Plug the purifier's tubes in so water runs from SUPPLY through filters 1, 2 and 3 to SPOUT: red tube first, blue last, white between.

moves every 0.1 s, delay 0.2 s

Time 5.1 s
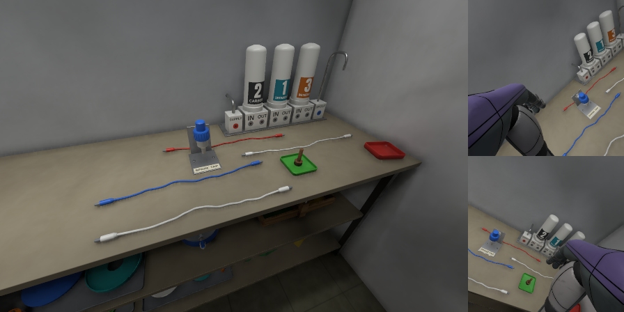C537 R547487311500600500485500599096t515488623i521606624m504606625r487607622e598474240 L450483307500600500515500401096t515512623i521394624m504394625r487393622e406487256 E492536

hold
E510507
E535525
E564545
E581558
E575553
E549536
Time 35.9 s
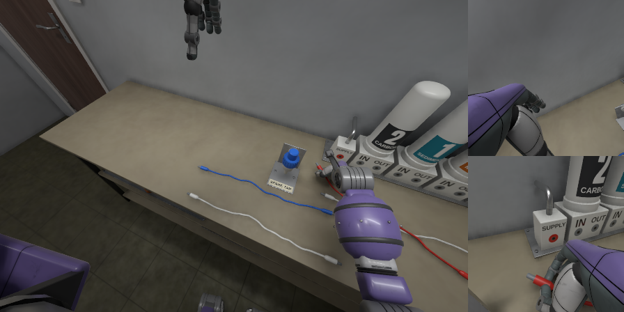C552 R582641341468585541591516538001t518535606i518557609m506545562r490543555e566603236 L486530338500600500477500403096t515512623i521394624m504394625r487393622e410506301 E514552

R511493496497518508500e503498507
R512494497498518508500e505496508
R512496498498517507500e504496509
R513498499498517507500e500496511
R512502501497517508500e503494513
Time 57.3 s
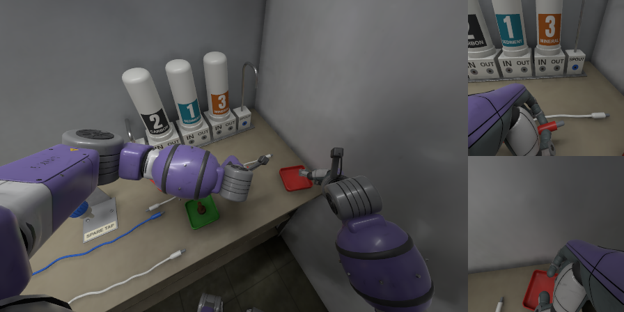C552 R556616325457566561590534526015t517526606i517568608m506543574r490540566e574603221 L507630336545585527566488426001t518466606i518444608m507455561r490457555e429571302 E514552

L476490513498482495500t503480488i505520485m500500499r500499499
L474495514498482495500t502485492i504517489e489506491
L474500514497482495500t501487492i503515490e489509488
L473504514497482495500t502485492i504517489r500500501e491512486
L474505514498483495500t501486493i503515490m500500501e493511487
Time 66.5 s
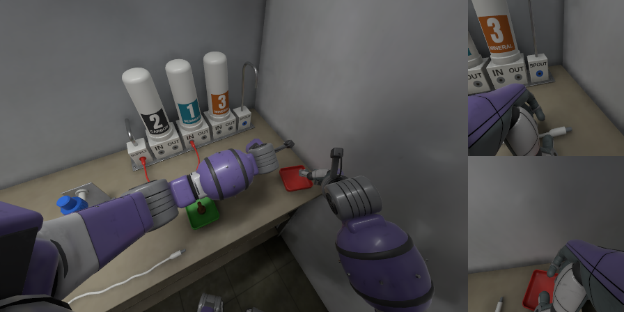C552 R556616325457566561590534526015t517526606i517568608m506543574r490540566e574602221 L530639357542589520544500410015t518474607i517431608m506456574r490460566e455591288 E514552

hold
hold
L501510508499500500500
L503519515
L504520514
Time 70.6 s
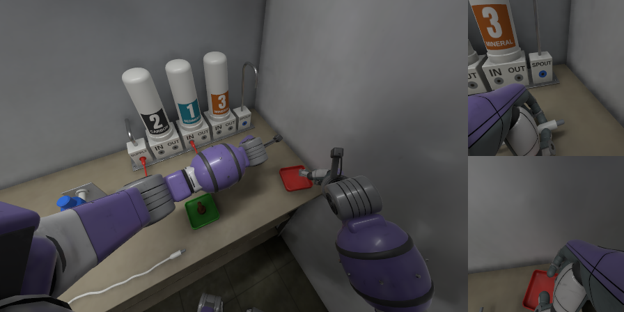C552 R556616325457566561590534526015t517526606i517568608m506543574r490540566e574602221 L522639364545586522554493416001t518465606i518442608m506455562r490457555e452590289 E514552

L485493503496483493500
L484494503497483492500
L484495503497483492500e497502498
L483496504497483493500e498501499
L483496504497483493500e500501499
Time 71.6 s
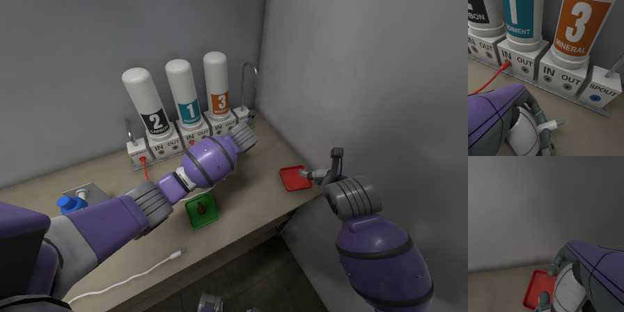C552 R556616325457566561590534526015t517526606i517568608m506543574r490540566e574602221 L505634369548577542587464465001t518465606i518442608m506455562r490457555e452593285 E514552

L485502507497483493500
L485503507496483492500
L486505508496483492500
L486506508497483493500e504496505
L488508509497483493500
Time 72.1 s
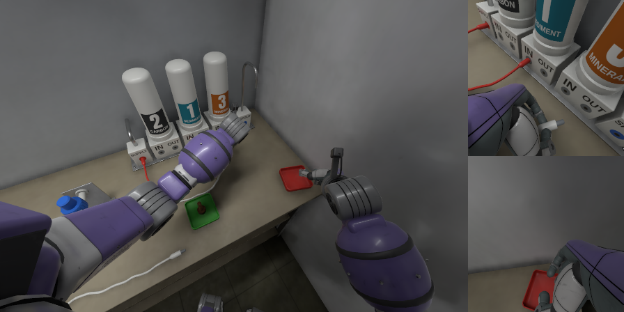C552 R556616325457566561590534526015t517526606i517568608m506543574r490540566e574602221 L496635373544573552587450496001t518465606i518442608m506455562r490457555e455593286 E514552

L489509510497483492500
L492510508497483492500
L493509508497484493500
L495508506497485493500
L497507505497487494500
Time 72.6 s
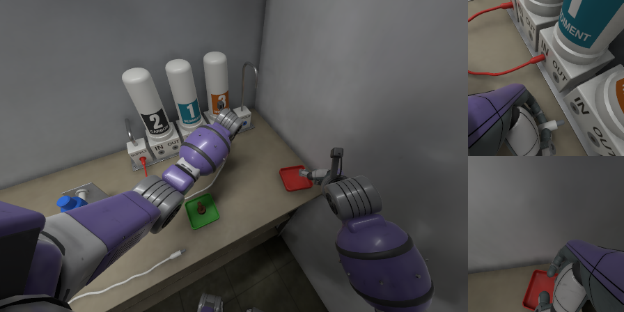C552 R556616325457566561590534526015t517526606i517568608m506543574r490540566e574602221 L490640378536570561574438527001t518465606i518442608m506455562r490457555e459590289 E514552

L500503502498493497500
L500501501
hold
hold
hold
hold
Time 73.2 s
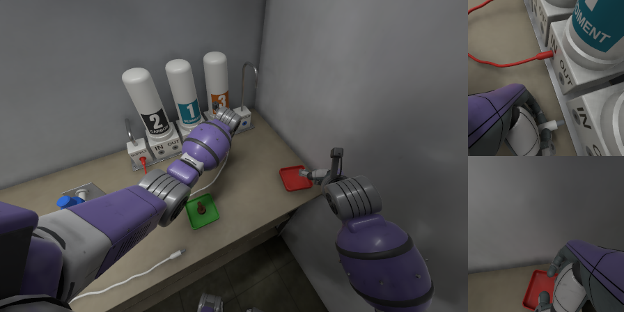C552 R556616325457566561590534526015t517526606i517568608m506543574r490540566e574602221 L490641379533570563568436535001t518465606i518442608m506455562r490457555e461588290 E514552

L497499506499498499500
L494498512498497499500
L494497512
L496499508
L497500505
L498499505
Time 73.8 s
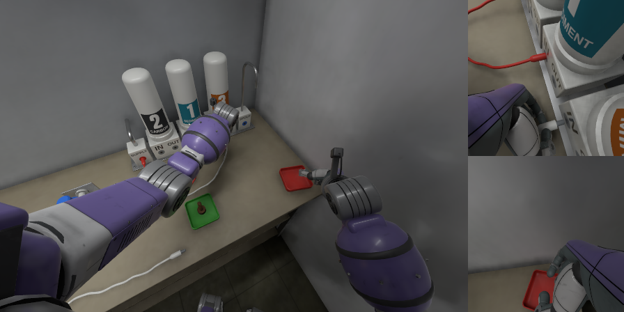C552 R556616325457566561590534526015t517526606i517568608m506543574r490540566e574602221 L488641383532571562567436538001t518465606i518442608m506455562r490457555e463584294 E514552

L498500503
Lt503484491i504517489m500500501r500500501
Lt503481489i504520487
Lt504478486i505522484
L499500502t504474482i506525480
L500500499t505472480i507527477
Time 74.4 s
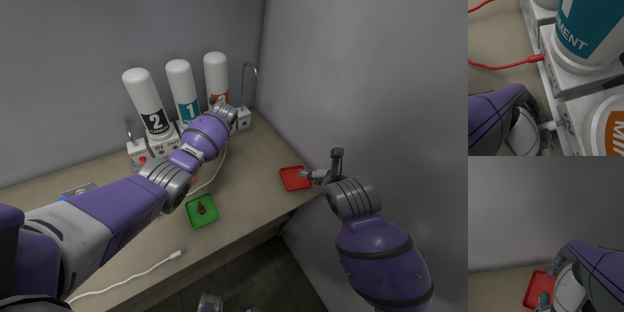C552 R556616325457566561590534526015t517526606i517568608m506543574r490540566e574602221 L487641384532571562567436538001t517464606i518442608m506455562r490457556e463584295 E514552

L502500496
L502500495t505474482i507526479
L502498496t504478485i506523482m500500499r500499499
Lt503482489i505520486m500499498r500499498
Lt502486492i504516490
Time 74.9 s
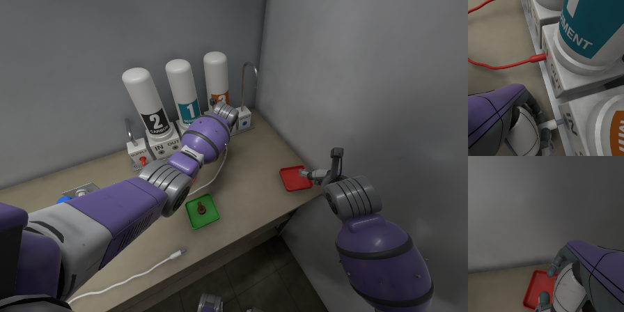C552 R556616325457566561590534526015t517526606i517568608m506543574r490540566e574602221 L488641383532571563567436538000t518464606i518442608m506455563r490457556e462585294 E514552

Lt502488493i503515491
Lt502487493m500500501r500500501
hold
hold
hold
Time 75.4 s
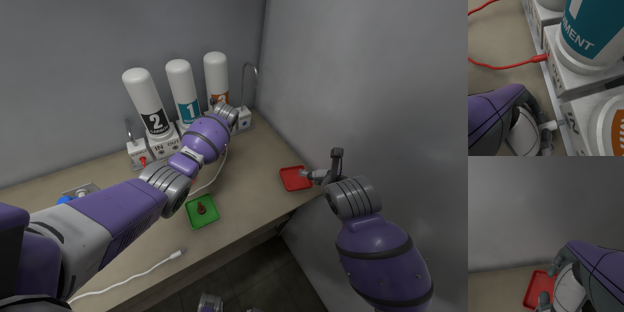C552 R556616325457566561590534526015t517526606i517568608m506543574r490540566e574602221 L488640382532571563567436538002t518465606i519442608m506454562r490456555e462585294 E514552

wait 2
L500500501
L500500502
L499500503
L498500504
L498500504
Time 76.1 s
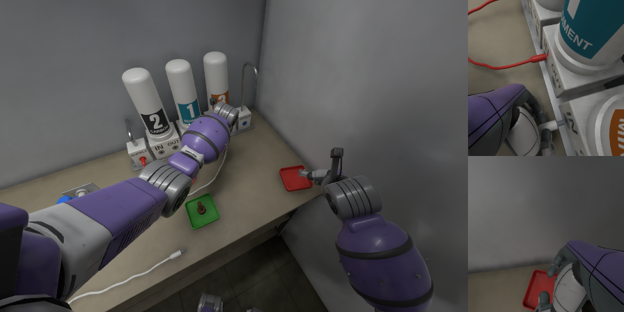C552 R556616325457566561590534526015t517526606i517568608m506543574r490540566e574602221 L488640383532571562567436538002t518465606i519442608m506454562r490456555e463585294 E514552

L498499504
hold
hold
Lt503484491i503517489m500501501r500501500
Lt503481488i504520486
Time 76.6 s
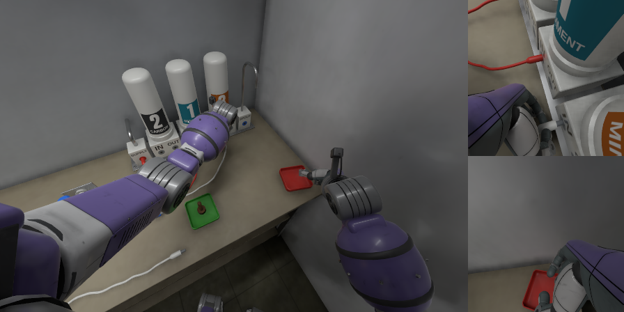C552 R556616325457566561590534526015t517526606i517568608m506543574r490540566e574602221 L487640384532571562567436538002t518465606i519442608m506454562r490456555e463584295 E514552

L500500502501499500500t504476485i505523483
L499501504502497501500t504474482i506524480
L498501506504495502500t505472480i507526478
L497500507504494502500
L496499508503495502500i507527477
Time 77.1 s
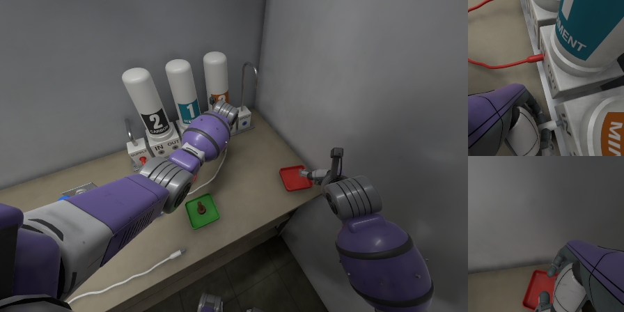C552 R556616325457566561590534526015t517526606i517568608m506543574r490540566e574602221 L487641385529570566566436539001t518464606i518442608m506455563r490457555e464583296 E514552

L495498508502496502500
L494497510501497501500
L495496512500497500500
L496495513t506473479i507527478
L493497512501500500500
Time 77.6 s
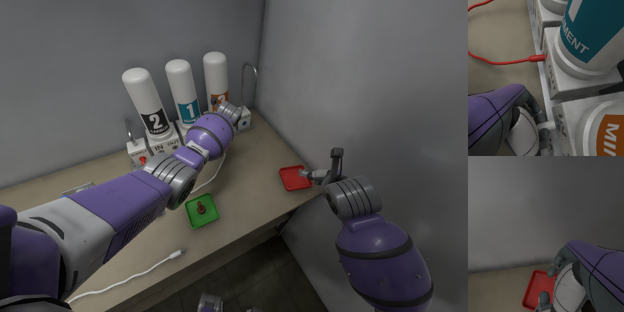C552 R556616325457566561590534526015t517526606i517568608m506543574r490540566e574602221 L486640387523569569565436542000t516463605i518441607m506455563r490457555e466581298 E514552

L490500510502502501500t506475481
L491499510501501501500
L494497511500499500500
hold
hold
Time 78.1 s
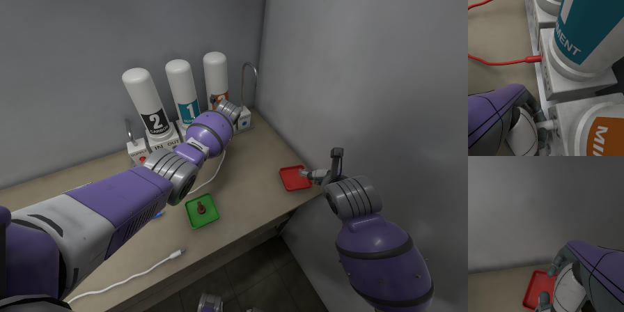C552 R556616325457566561590534526015t517526606i517568608m506543574r490540566e574602221 L486640389522569569564436543000t513461604i518439607m506455563r490457555e466579299 E514552

hold
L496498506
L497498504
L498498502
L499499501t508476482i507529479
L499499500t507482488i505523486m500501502r500501503
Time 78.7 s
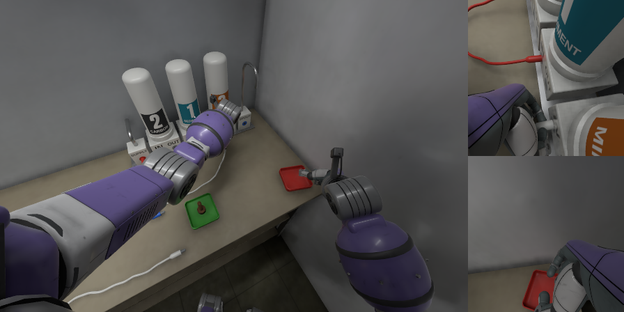C552 R556616325457566561590534526015t517526606i517568608m506543574r490540566e574602221 L486640388522569569564436543000t514461604i518439607m506455563r490457555e466580298 E514552

Lt505497497i502508495m500501506r500501505
Lt503509501i499496500m500503509r500504507
Lt503511501i499493500m500501508r500502508
Lt502511502i499493500m500500506r500501508
Lt500505501i499495500m500499502r500499506
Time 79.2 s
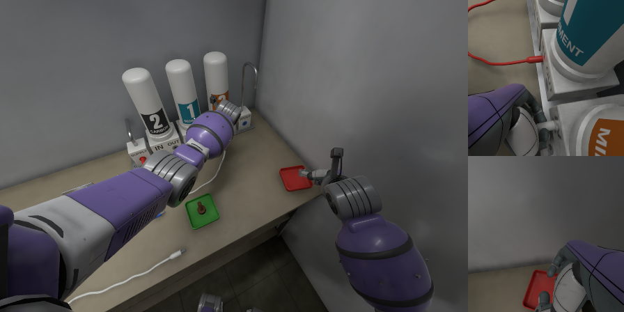C552 R556616325457566561590534526015t517526606i517568608m506543574r490540566e574602221 L486640388522568569564436542006t517469605i518437607m506458571r490461563e466580298 E514552

Lt499500500i500499500m500499502r500499504
L499500499t499500500i500499501
L497495495
L496489489
L501483484501502499500t500501500r500500498e485518486
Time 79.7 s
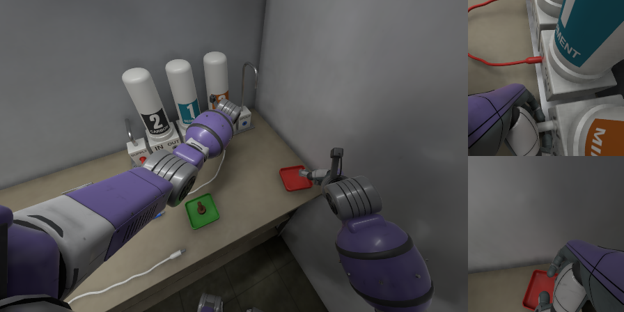C552 R556616325457567561590534526015t517526606i517568608m506543574r490540566e574602221 L485639387523569569564436542014t517473606i517432608m506456575r490460569e465582296 E514552

L507480481503504499500
L510475479506509499500r500500498
L509470479509513498500
L509465478511515497500r500500499
L508463479511516497500e475513482
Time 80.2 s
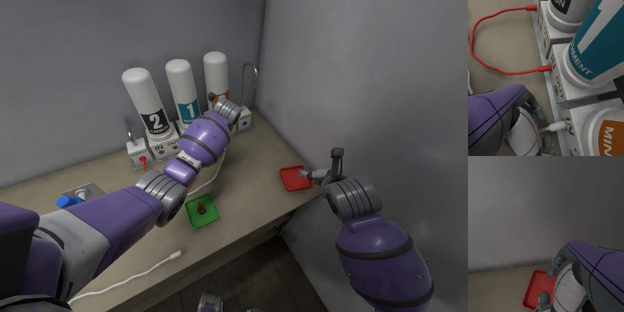C552 R556616325457566561590534526015t517526606i517568608m506543574r490540566e574602221 L488628378530564571567433532015t517474606i517432608m506456575r490459567e456592286 E514552

L507462481510516497500e475508487
L507461483510516497500e479506488
L507460485511515497500e491507486
L505460486511515497500e492506488
L504459486510515497500e487502494
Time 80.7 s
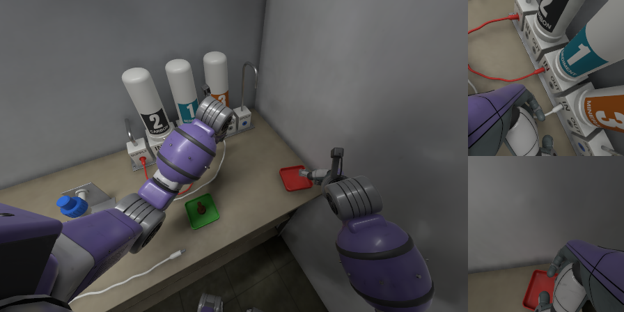C552 R556616325457566561590534526015t517526606i517568608m506543574r490540566e574602221 L493605367556546569567426495015t517474606i517432608m506456575r490459566e446597278 E514552

L504459487510516497500e483499499
L503461489511516497500e482497500
L503467491510515497500e482497499
L502472492510514497500e483497499
L501480495508512498500e486498499
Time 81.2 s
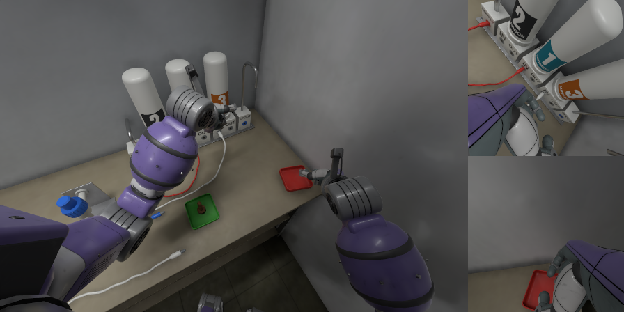C552 R556616325457566561590534526015t517526606i517568608m506543574r490540566e574602221 L496585360574532559559427466015t517474606i517432608m506456575r490459566e438597276 E514552

L500489497505507499500e491499499
hold
hold
hold
hold
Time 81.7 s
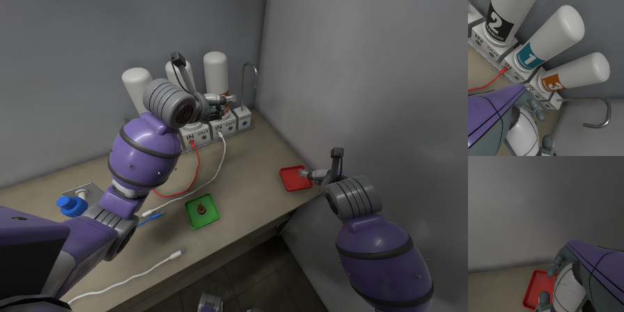C552 R556616325457566561590534526015t517526606i517568608m506543574r490540566e574602221 L496578358582525551551429451015t517474606i517432608m506456575r490459566e434596276 E514552

hold
L500501501
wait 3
B500500503
B501501511
B502502523
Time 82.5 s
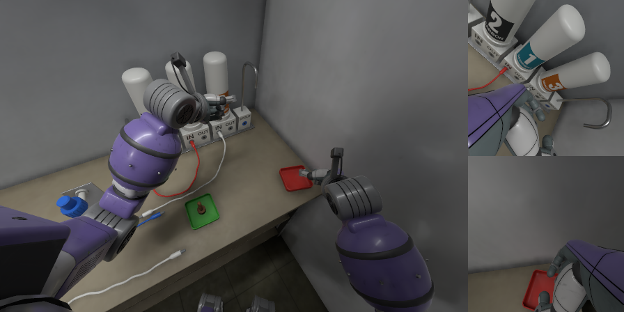C552 R556616325457566561590534526015t517526606i517568608m506543574r490540566e574602221 L496578358582525551551429451015t517474606i517432608m506456575r490459566e434596276 E514552

B504503536
B505503547
B506504557
B506504565
B506505571
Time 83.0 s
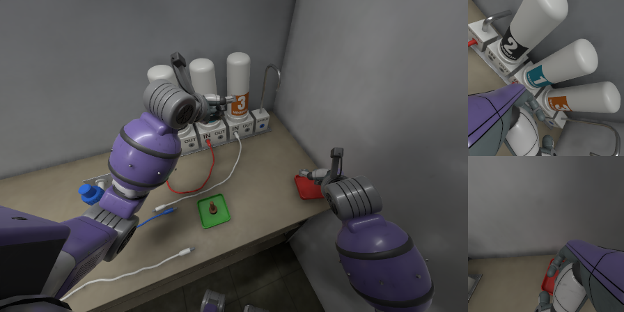C552 R556616325457566561590534526015t517526606i517568608m506543574r490540566e574602221 L496578358582525551551429451015t517474606i517432608m506456575r490459566e434596276 E514552

B507505576
B508505577
B508505579
B507505576
B506505571
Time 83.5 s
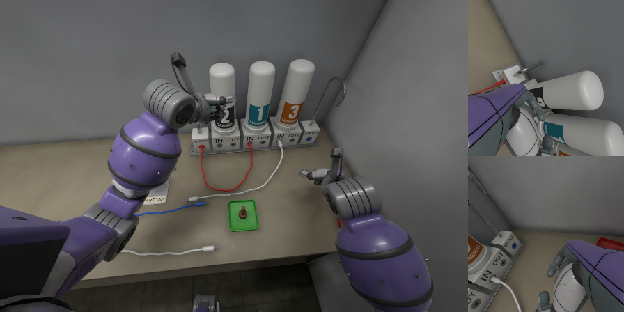C552 R556616325457567561590534526015t517526606i517568608m506543574r490540566e574602221 L496578358582525551551429451015t517474606i517432608m506456575r490459566e434596276 E514552

B506505566
B506504557
B505503548
B504503539
B502502526
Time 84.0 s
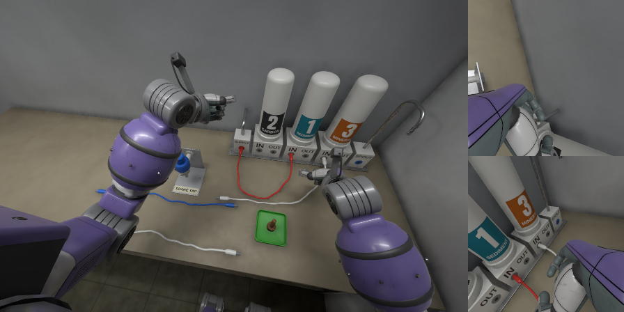C552 R556616325457567561590534526015t517526606i517568608m506543574r490540566e574602219 L496578358582525551551429451015t517474606i517432608m506456575r490459566e435596276 E514552

B501501512
hold
hold
hold
hold
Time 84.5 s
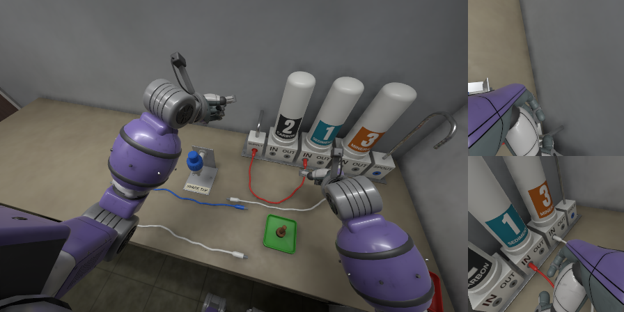C552 R556616325457566561590534526015t517526606i517568608m506543574r490540566e574602221 L496578358582525551551429451015t517474606i517432608m506456575r490459566e434596276 E514552

R498500500
R492502498500497499500
R484503496500492497500
R475504494501488495500
R469505493501485493500
R465507492501483493500
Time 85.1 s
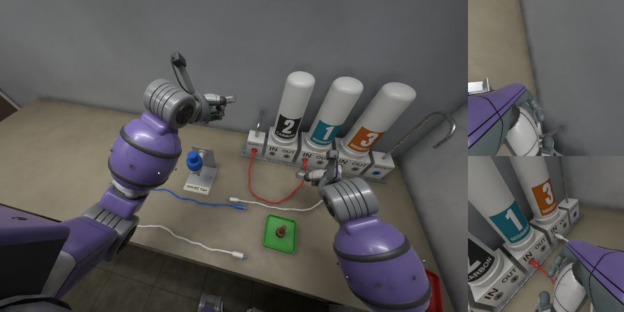C552 R551617323455568558589531533015t517526606i517568608m506543574r490540566e574603220 L496578358582525551551429451015t517474606i517432608m506456575r490459566e434596276 E514552

R462508491501482493500e502499499
R461509490501483493500e501500501
R461509490501483493500e499500503
R461509491500483494500
R461509492500483493500
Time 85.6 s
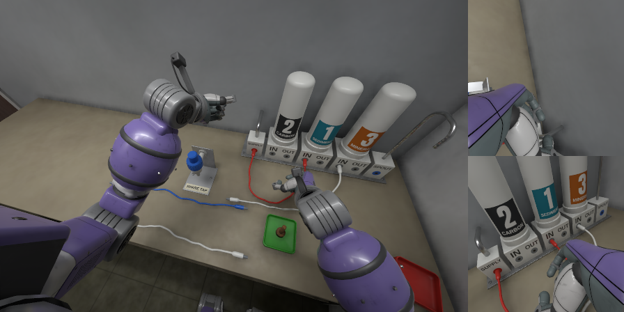C552 R532621318449573544578519560015t517526606i517568608m506543574r490540566e573603219 L496578358582525551551429451015t517474606i517432608m506456575r490459566e434596276 E514552

R461510491501483493500
R461510491501482493500
R461511491501483494500e495501510
R461512491500483494500
R462513491500483493500
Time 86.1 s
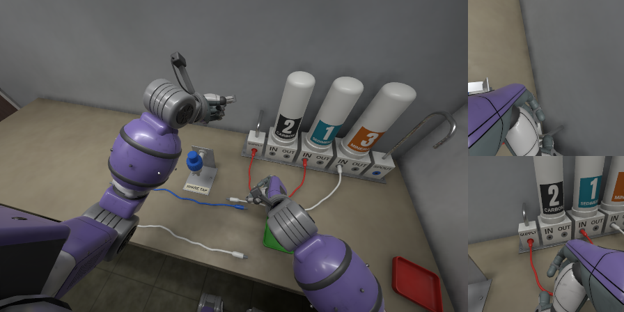C552 R511626313447580528557509582015t517526606i517568608m506543574r490540566e570604223 L496578358582525551551429451015t517474606i517432608m506456575r490459566e434596276 E514552

R463514492501483493500
R466516492501482493500
R472516494501483494500
R480516495500485494500
R488514497500488495500e504496513
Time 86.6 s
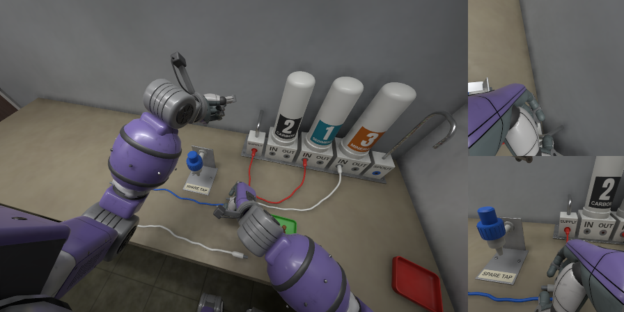C552 R490635307452587512526501596015t517526606i517568608m506543574r490540566e565604230 L496578358582525551551429451015t517474606i517432608m506456575r490459566e434596276 E514552

R495509499500492497500e505497509
Re503499503
hold
hold
R493507506
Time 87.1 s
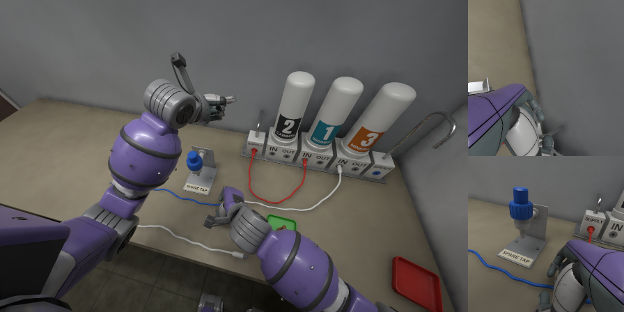C552 R487639306455589506515500599015t517526606i517568608m506543574r490540566e566603233 L496578358582525551551429451015t517474606i517432608m506456575r490459566e434596276 E514552

R487515511
R488518511
R493517507
R497514503
R498509499
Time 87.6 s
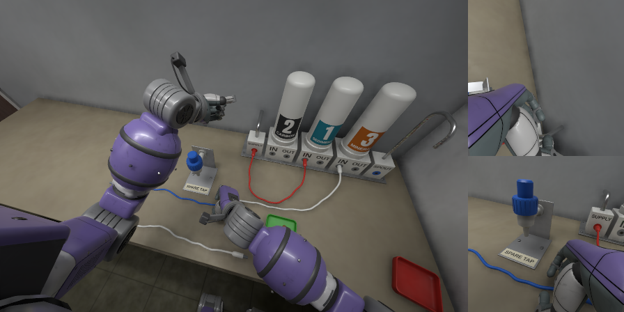C552 R483646310455589506515501599015t517526606i517568608m506543574r490540566e560604235 L496578358582525551551429451015t517474606i517432608m506456575r490459566e434596276 E514552

R499505495
R499502490
R498500486
R497500484e503501490
R497500484e503501491
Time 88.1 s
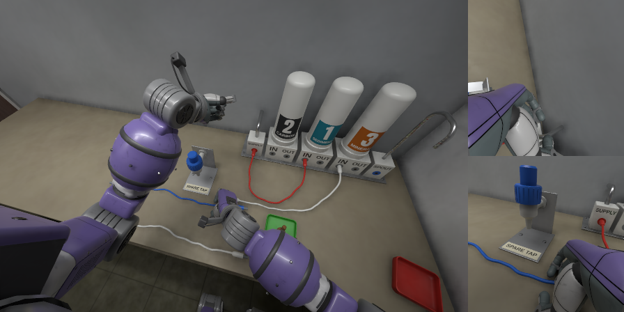C552 R482649307455589506515500599015t517526606i517568608m506543574r490540566e559605232 L496578358582525551551429451015t517474606i517432608m506456575r490459566e434596276 E514552

R498500487
R499500493
R500497500
R503492504
R506486506
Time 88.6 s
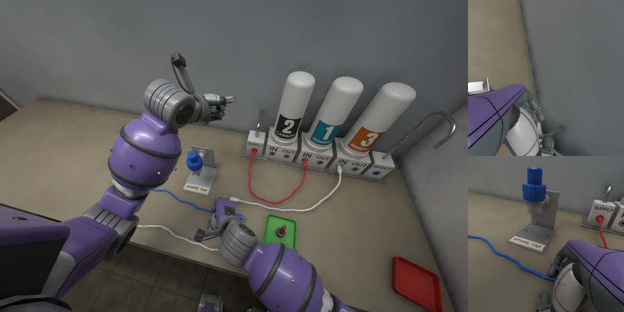C552 R481648302455589506515500599015t517526606i517568608m506543574r490540566e560605229 L496578358582525551551429451015t517474606i517432608m506456575r490459566e434596276 E514552

R512483508500499500500
R519483511500498500500
R527486514
R531490513500499500500e528490508
R532494510500499500500
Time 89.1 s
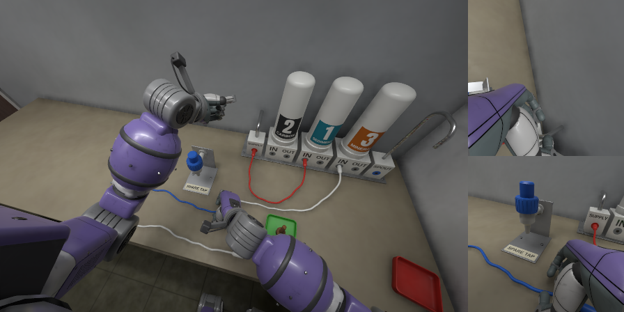C552 R489640307455589506513500599015t517526606i517568608m506543574r490540566e567603233 L496578358582525551551429451015t517474606i517432608m506456575r490459566e434596276 E514552

R530498507500498500500
R525501504
R520502501500499500500
R511501500
hold
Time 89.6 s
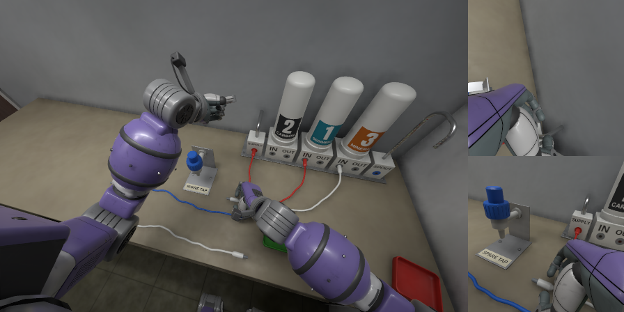C552 R503639310455589505511500599015t517526606i517568608m506543574r490540566e580598233 L496578358582525551551429451015t517474606i517432608m506456575r490459566e434596276 E514552

hold
hold
R495509507500506500500
R491517513500510500500
R490520513500508500500
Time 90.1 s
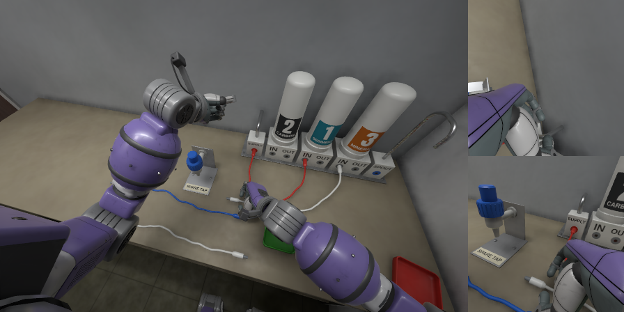C552 R503642312455589507516500599015t517526606i517568608m506543574r490540566e578599233 L496578358582525551551429451015t517474606i517432608m506456575r490459566e434596276 E514552

R493517509
R497513504
R499510501e498500501
R499505500e500499501
Re500499501
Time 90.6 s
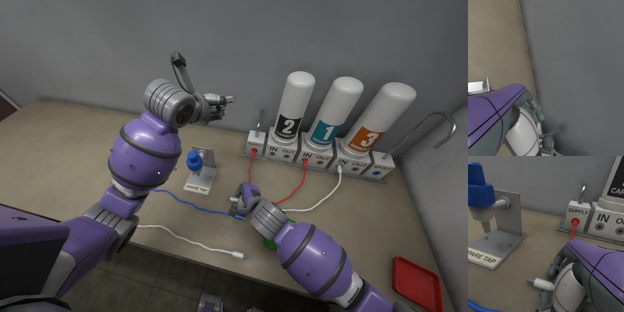C552 R501649315456589509520500598015t517526606i517568608m506543574r490540566e571602233 L496578358582525551551429451015t517474606i517432608m506456575r490459566e434596276 E514552

R500501500
Rt500502500i500497500
Rt500504500i500495500
hold
Rt500504500i500495500
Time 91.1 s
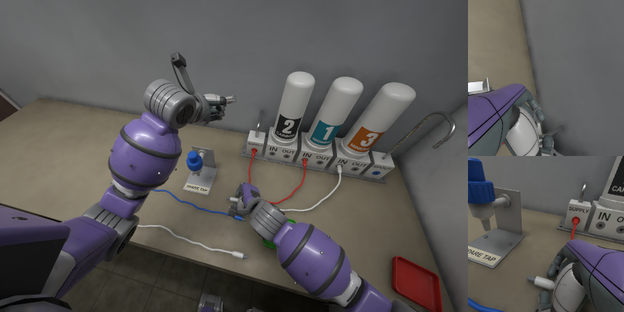C552 R501649315456589509520500598012t517527606i517566607m506543574r490540566e571602234 L496578358582525551551429451015t517474606i517432608m506456575r490459566e434596276 E514552

Ri501495500
hold
Rt500502500i501495500
Rt500503501i500496501
Ri500496500
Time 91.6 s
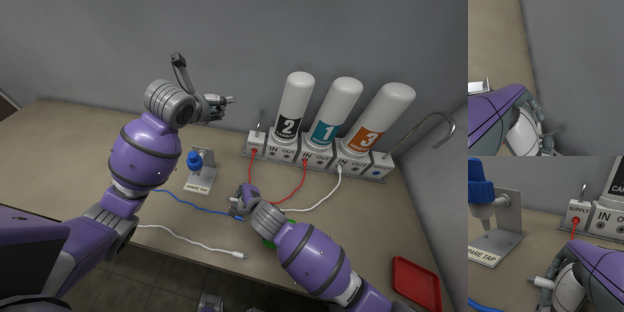C552 R501649315456589509520500598005t518531606i519559608m506543574r490540566e571602234 L496578358582525551551429451015t517474606i517432608m506456575r490459566e434596276 E514552

Rt500504498i500496497m500500499r500500499
Rt501509495i502491494m500500497r500500497
Rt502513492i503488491
Rt501508496i502492495m500500497r500500497
Rt500503498i501496498m500500497r500500497
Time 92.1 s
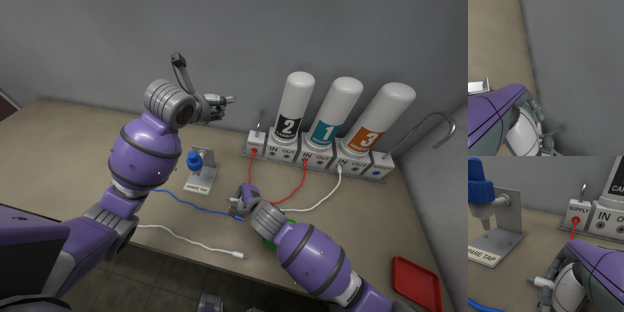C552 R501649315456589509520500598001t518534605i519557607m506544571r490540564e571602234 L496578358582525551551429451015t517474606i517432608m506456575r490459566e434596276 E514552

Rm500500497
Rm500500497r500500497
Rm500500497
R500499500t500504498i501493497m500500497r500501497
R500496500500501501500t500509496i502489494m500500497
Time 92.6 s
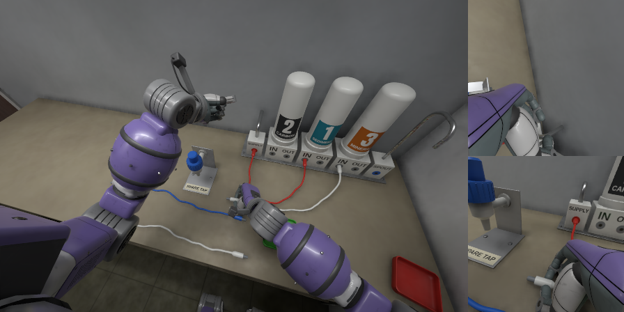C552 R501649315456589509520500598001t518534605i519558607m506544566r490540559e571602234 L496578358582525551551429451015t517474606i517432608m506456575r490459566e434596276 E514552

R502492501500503501500t500510494i502487492m500501498
R506489503498509502500t501513494i503485492m500501498r500501499
R510487504497515504500i501485492
R514487506496517505500t502513493r500501499
R517488507496517505500i503486492r500501499
